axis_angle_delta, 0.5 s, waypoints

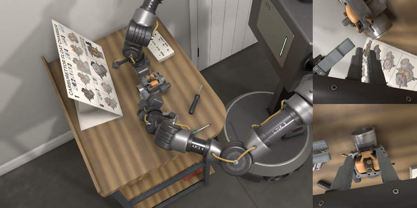R 612 -117 901, -1 0 -100, 21 -98 0, 40. L 625 -46 890, 8 -93 -35, 73 30 -61, 10. Base. Camera 623 654 1989, -3 -50 -86, -96 26 -12

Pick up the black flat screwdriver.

right position: -3.3 1.5 1.1; rotation: -0.15 0.10 0.98 6.7
left position: 0.0 0.0 0.0; gripper: 1.0
